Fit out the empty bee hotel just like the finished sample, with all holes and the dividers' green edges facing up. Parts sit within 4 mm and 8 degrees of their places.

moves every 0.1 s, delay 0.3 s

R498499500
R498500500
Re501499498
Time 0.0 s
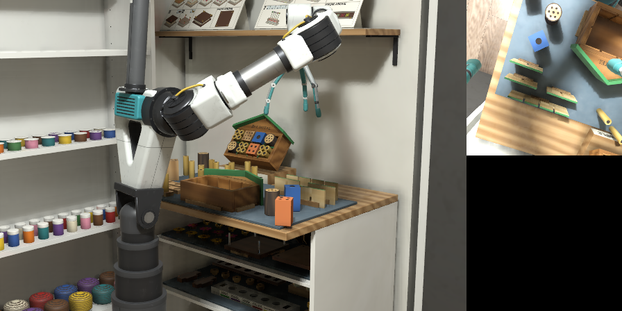C510 R548560759500600500439500580175t500404700i583548700m417548700e550503671

Re501496498
Re501492497
Re501489497
Re501487497
Re501486497
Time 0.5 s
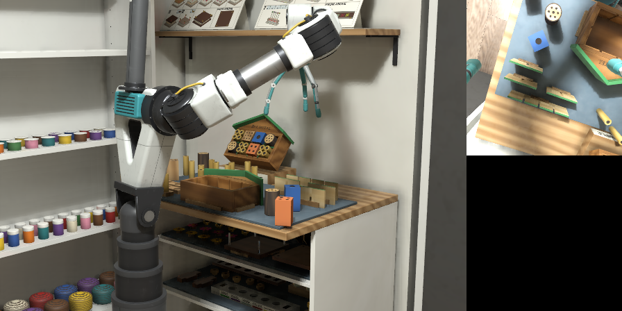C510 R548560759500600500439500579175t500404700i583548700m417548700e550501671

Re502486497
Re502485497
Re502486497
R499499500e502488498
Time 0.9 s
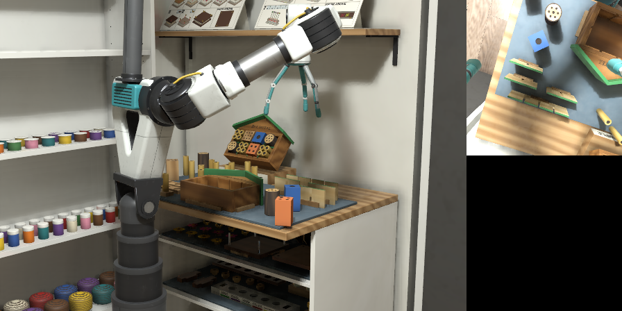C510 R548560759500600500439500580175t500404700i583548700m417548700e550497671

R499498501e501492498
hold
hold
hold
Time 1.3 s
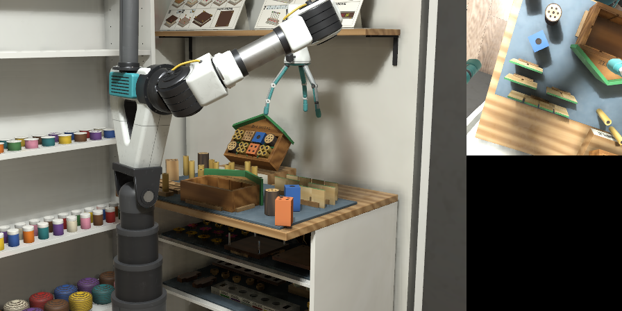C510 R548560759500600500439500580175t500404700i583548700m417548700e551492670

R498498500
B501505500
B503518500
B506534499
B509546499
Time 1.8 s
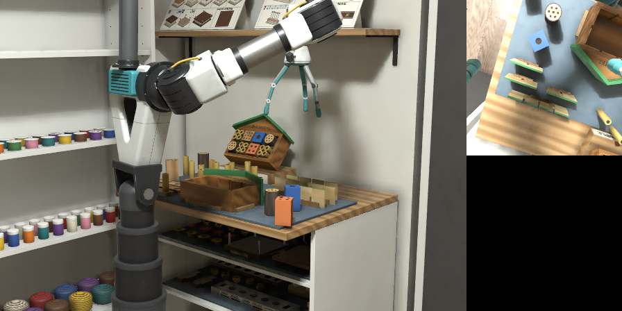C510 R548560759500600500439500579175t500404700i583548700m417548700e550491671

B510551499
B509547499
B506535499
B503517500
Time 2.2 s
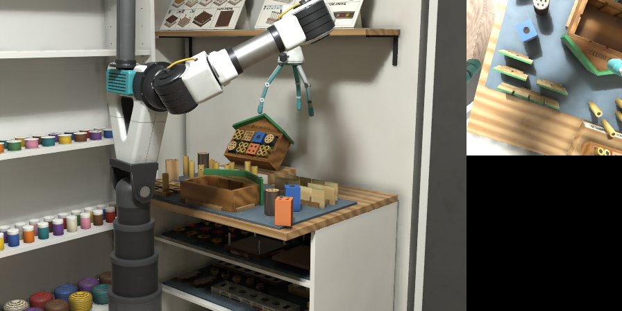C510 R540560775500600500439500580175t500404700i583548700m417548700e542491688

hold
hold
hold
hold
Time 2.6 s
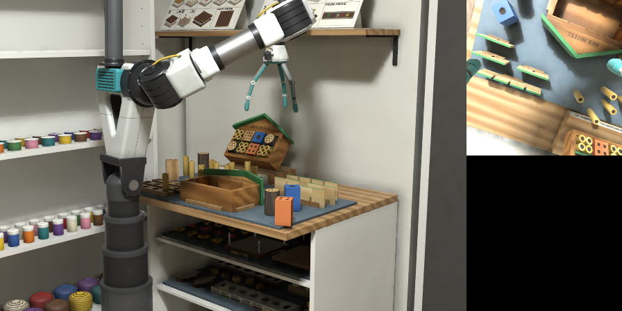C510 R534559785500600499440501580175t500404700i583548700m417548700e538492694

hold
hold
hold
hold
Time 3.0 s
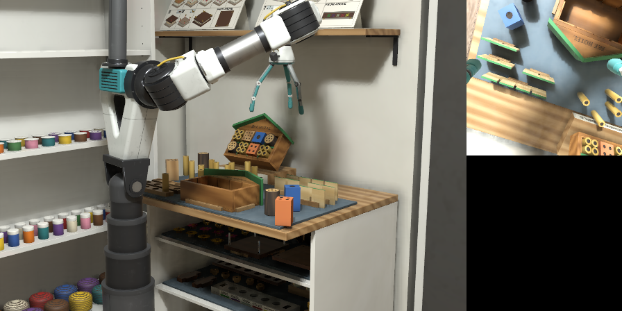C510 R537560781499600500440499580175t500404700i583548700m417548700e539492693

hold
hold
R499500500500498500500t500504500i497498500m503498500 B500500500
R500502501500496500500t500509500i492495500m508495500
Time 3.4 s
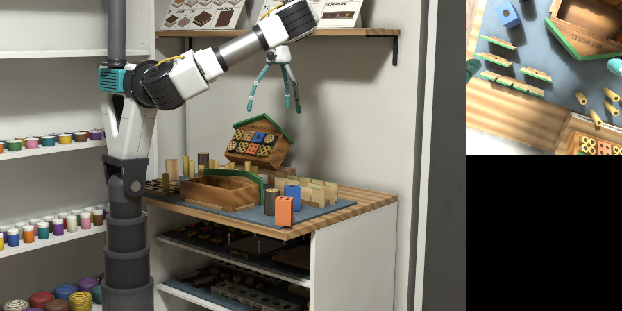C510 R536560783500600500440500580175t500404700i583548700m417548700e538491694

R502504501500492500500t500512500i490494500m510494500
R504507501500488500500t500511500i490495500m510495500
R507510500500483500500t500511500i490495500m510495500
R508513500500479500500t500511500i490495500m510495500
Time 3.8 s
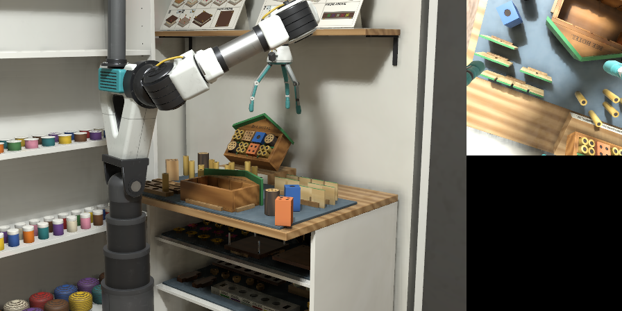C510 R536560783500600500437500577161t500413700i575543700m425543700e538492694

R510515501500477499500t500511500i491494500m509494500
R510517501500475499500t500511500i491494500m509494500
R511517501500474499500t500511500i491494500m509494500
R511517501500474500500t500511500i490495500m510495500
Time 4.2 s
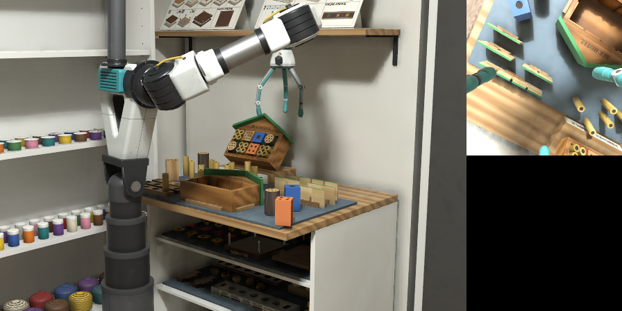C510 R539564783499600500422500563132t500428700i563537700m437537700e540495695

R511517501500474500500t500511500i490495500m510495500
R511517501500474500500t500511500i490495500m510494500
R510517500500474500500t500512500i490494500m510494500
R510517500500474500500t500512500i490494500m510494500
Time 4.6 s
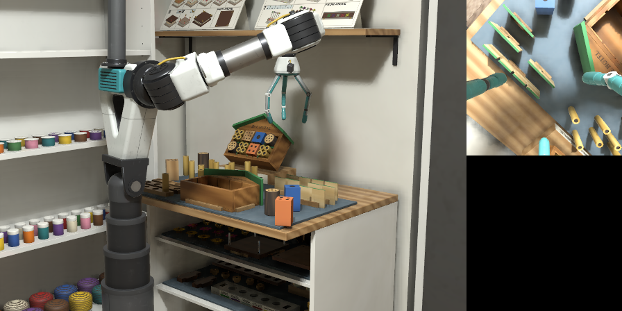C510 R543570784500600500408500539104t500442700i551530700m449530700e542500695

R510517500500474499500t500512500i490494500m510494500e504511498
R510517501500473499500t500512500i490494500m510494500e504512499
R510517501500473499500t500512500i490494500m511494500e504512499
R510518501500474500500t500513500i489494500m511494500e504513499
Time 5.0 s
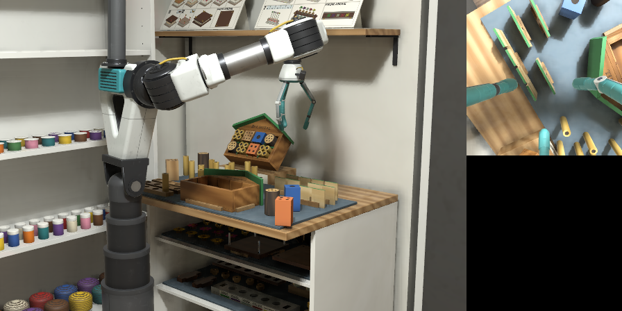C510 R547576784499600500401500511074t500458700i538522700m462522700e543504695

R511517501501474500500t500511500i489494500m511494500e504513500
R511518500500474500500t500506500i495497500m505497500e504514498
R510517500500474500500t500503500i495497500m505497500e504514500
R510517501500474500500t500505499i495497499m505497499e503512499
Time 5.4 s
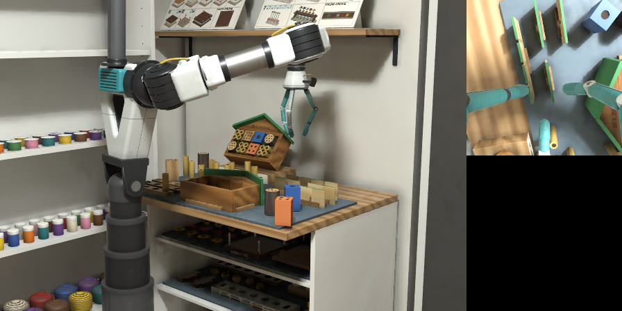C510 R550582784500600500402500482043t500474700i525515700m475514700e544507695

R510517501500474500500t500509498i490494497m510494497
R510517501501474499500t500499500i499499500m501500500
R510517501500474499500m497501501
R509518500500475499500t500495501
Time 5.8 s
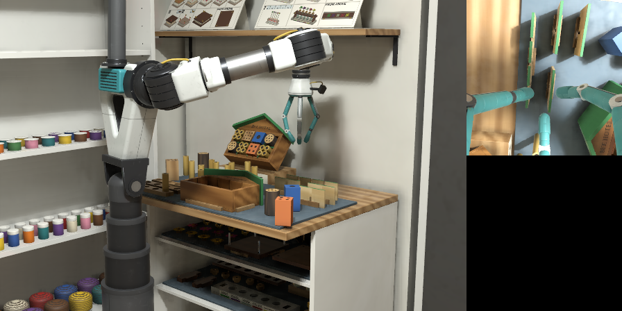C510 R554587784499600500411499455027t500481699i517510699m483510699e545511696

R510519501500479500500
R511521501500485500500
R513527501500491500500
R514532501
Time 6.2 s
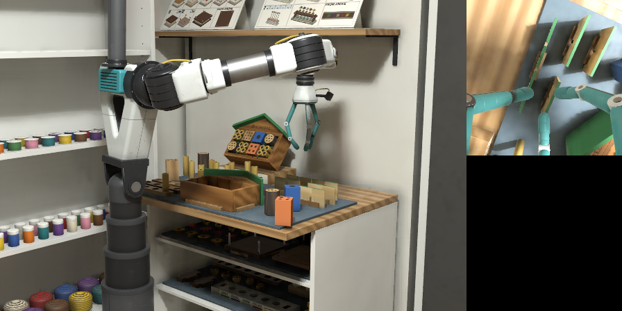C510 R558593784500600500426500433032t500477699i519511700m480511700e546514696

R512537501
R509537501
R505531500
R501523500
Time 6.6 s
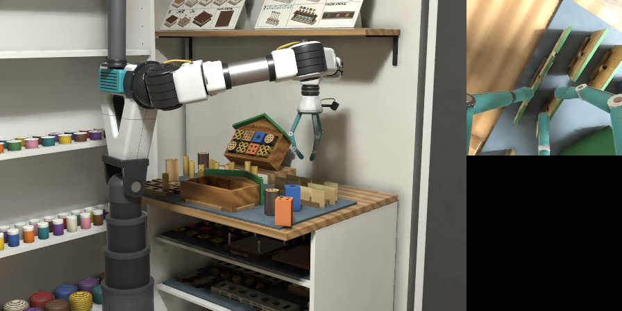C510 R562603785499600500432499427032t500477699i519511700m480511700e547520698

hold
R498506500
hold
hold
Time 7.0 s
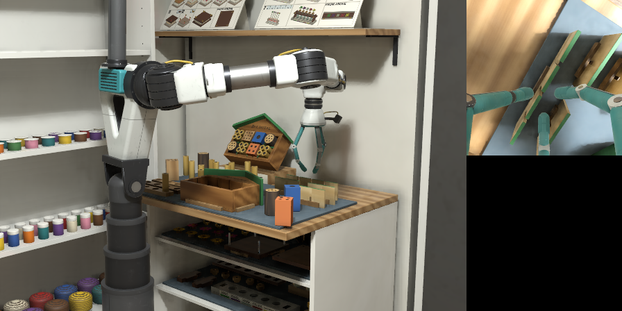C510 R564612785500600499432499427032t500477699i519511700m480511700e548524699

hold
R499498500
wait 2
R498497501
hold
R497497501
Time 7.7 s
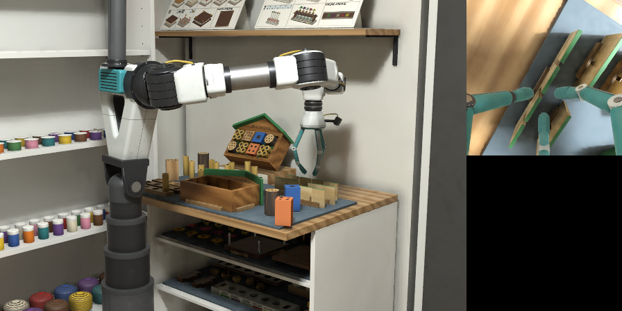C510 R564612785500600500432500427032t500477699i519511700m480511700e548524698

hold
R498498500
hold
hold
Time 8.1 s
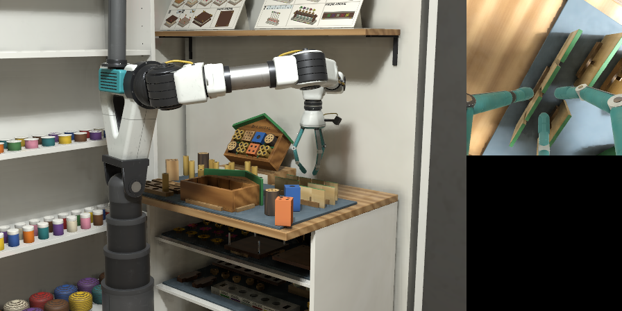C510 R564612785500600500432500427032t500477699i519511700m480511700e548524698

R499506501
R499514502
R499527502501500500500
R499535502e501514503
R499535501e501515504
R499528500t500503500i497499500m503499500
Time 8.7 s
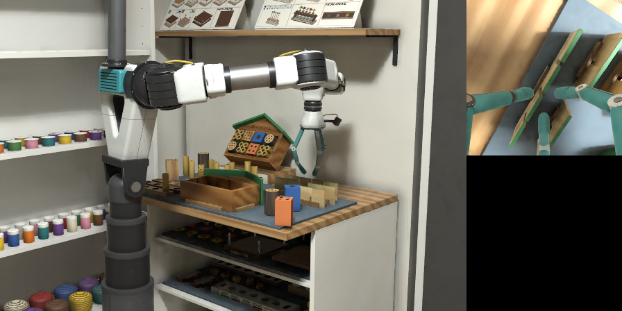C510 R564615785500600500432500427032t500477699i519511700m480511700e548526699

R499518500t500505500i496497500m505498500
Rt500505500i496497500
Rt500505500i496497500m505497500
R498500500t500505500i495498500m504497500
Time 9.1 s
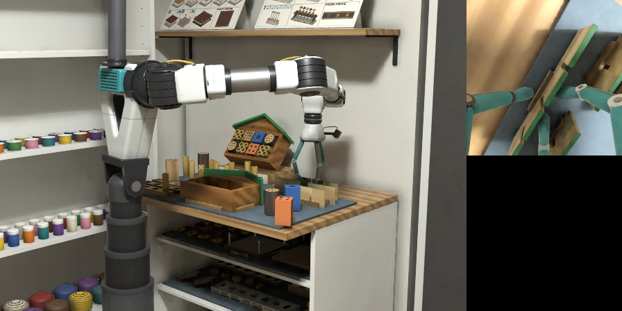C510 R564625785500600500432500427029t500479699i518511700m481510700e548529700

Rt500505500i495498500m504497500
Rt500505500i495497500m505497500
Rt500505500i495497500m505497500
Rt500505500i500499500m505497500
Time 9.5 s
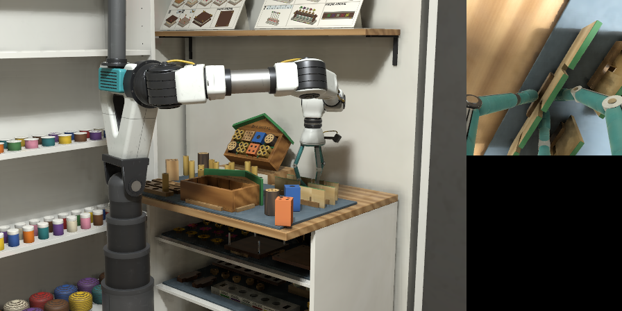C510 R564627785500600501432500427016t500486699i512507700m487507700e548530700

Rt500500499m505496500
Rt500500499m506496499
Rm506495499
Rt500512497i487492495m513491494
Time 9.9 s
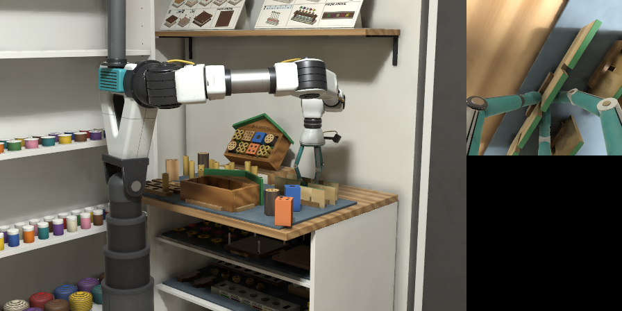C510 R564627785500600501432500427009t500490700i509506700m491506700e548530700

Rt500522492i474485488m524484487
Rt500529488i467480482m531479480
Rt500528487i471481483
Ri470481482m531479480
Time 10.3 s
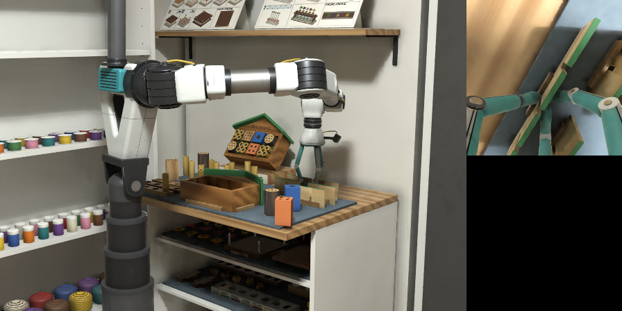C510 R564627785500600501432500427003t500490699i507505699m497505700e548530700

R499497500t500527488
R499492500
R498483500
R496467500
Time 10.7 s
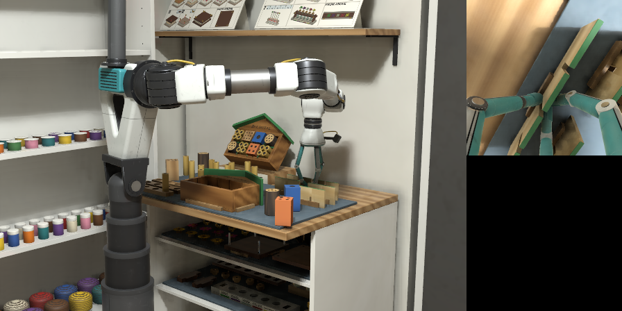C510 R564627785500600501432500427001t500492698i505505698m497505699e548530700

R492452499m530479481
R480443494499500499500
R465444490
R450455485
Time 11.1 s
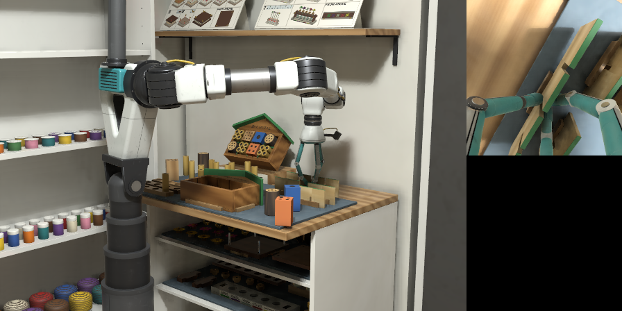C510 R564621785500600501432500427001t500492698i505505698m498505699e548527699

R439468481e496480479
R432482479
R428491478499500500500
R427496478
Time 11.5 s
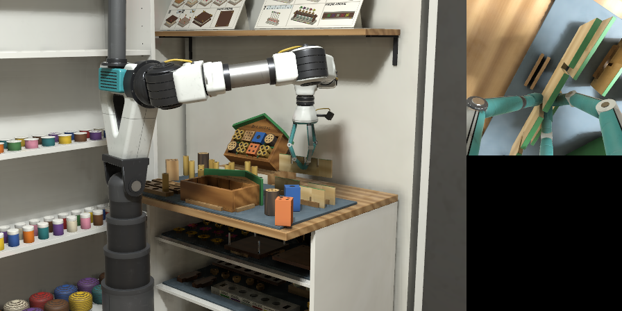C510 R553605782501600501432501427001t500492698i505505698m498505699e547519693

R426498478
R426498478e498492496
R426499477499500500500
R426499477
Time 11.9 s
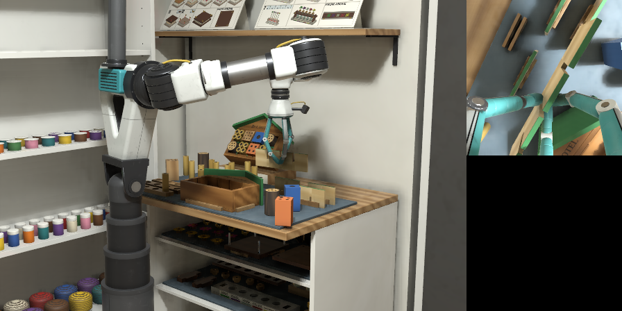C510 R531602775502600500432501427001t500492698i505505698m498505699e546515689

R427500478
R430502479
R436505480
R451509485e499498520
